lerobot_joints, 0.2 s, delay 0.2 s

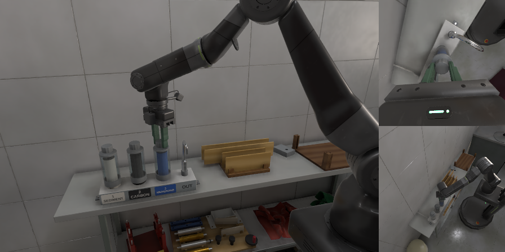R joints -57 44 67 0 69 -67, 437 453 185, 0 0 -100, -84 -55 0, 34. Torso joints 463. Base. Camera -279 491 500, 92 -18 -34, -20 -98 -3
{"j1.pos": -56.7, "j2.pos": 44.4, "j3.pos": 66.7, "j4.pos": -0.2, "j5.pos": 68.8, "j6.pos": -66.6, "grip.pos": 31, "t1.pos": 463.4, "forward.pos": 0.0, "left.pos": 0.0, "turn_left.pos": 0.0}

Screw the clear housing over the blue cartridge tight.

{"j1.pos": -56.5, "j2.pos": 44.5, "j3.pos": 66.7, "j4.pos": 0.4, "j5.pos": 68.8, "j6.pos": -15.6, "grip.pos": 23, "t1.pos": 463.4, "forward.pos": 0.0, "left.pos": 0.0, "turn_left.pos": 0.0}
